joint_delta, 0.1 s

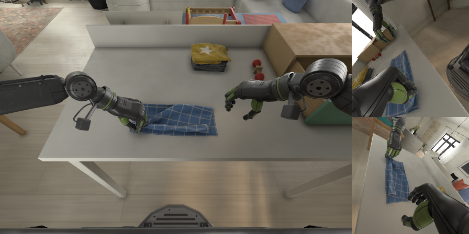R joints 59 70 -59 123 83 -56 -2, 417 -198 964, 5 5 -100, 61 79 7, 42, tips 15 18 125, 21 75 125, 4 76 125, -13 76 122, -27 78 109. L joints 88 55 -104 112 106 -44 -41, 397 133 894, 1 -1 -100, -7 100 -1, 0, tips 14 -40 125, 23 -49 125, 4 -49 126, -13 -47 122, -28 -49 110. Torso joints 419. Base. Head 0 54. Camera 96 0 1378, 59 0 -81, 0 -100 0

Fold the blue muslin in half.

Rt500500500m500500501r500500500l500500500 L503504507500514492497501t505470486i496517492m501510495r500500500l500500500 B500500500
